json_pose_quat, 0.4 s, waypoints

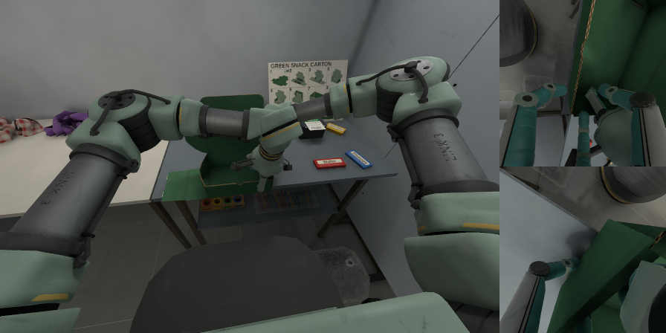R 522 -132 816, 5 1 -100, -2 100 1, 5, tips 0 -14 144, 6 7 142, -6 7 142. L 449 -99 891, 30 4 -95, 70 67 25, 53, tips 0 36 146, 31 -18 147, -28 -14 145. Base. Head -8 46. Camera 103 -11 1304, 69 -10 -72, -14 -99 0
{"right": {"position": [0.522, -0.132, 0.816], "rotation": [0.026, -0.008, 1.000, 0.004], "gripper": 0.005, "thumb": [0.000, -0.014, 0.144], "index": [0.006, 0.007, 0.142], "middle": [-0.006, 0.007, 0.142]}, "left": {"position": [0.449, -0.099, 0.891], "rotation": [0.131, 0.399, 0.904, 0.079], "gripper": 0.053, "thumb": [0.000, 0.036, 0.146], "index": [0.031, -0.018, 0.147], "middle": [-0.028, -0.014, 0.145]}, "base": [0.000, 0.000, 0.000], "head": [-0.138, 0.804]}

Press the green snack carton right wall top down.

{"right": {"position": [0.522, -0.133, 0.811], "rotation": [0.025, -0.004, 1.000, -0.001], "gripper": 0.000, "thumb": [0.000, -0.009, 0.142], "index": [0.002, 0.002, 0.140], "middle": [-0.003, 0.002, 0.140]}, "left": {"position": [0.451, -0.099, 0.876], "rotation": [0.124, 0.399, 0.905, 0.084], "gripper": 0.059, "middle": [-0.035, -0.022, 0.148]}}
